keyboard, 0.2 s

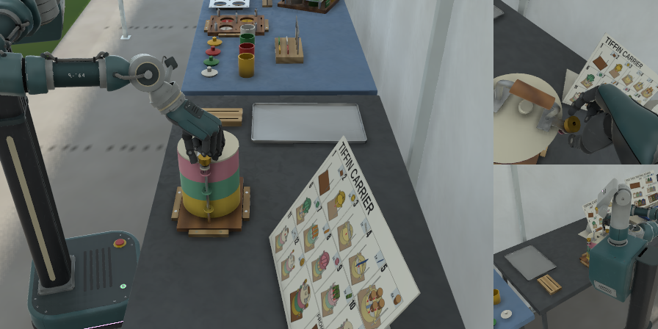R -98 666 977, 0 100 0, 98 1 -18, 16, tips 6 25 125, 25 66 126, 6 45 69, -10 42 61, -21 41 56. Base. Camera 867, -1 58 82, 100 1 0

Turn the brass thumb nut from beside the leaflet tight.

> x12 thumb -1 5 -1 index 1 -5 -1
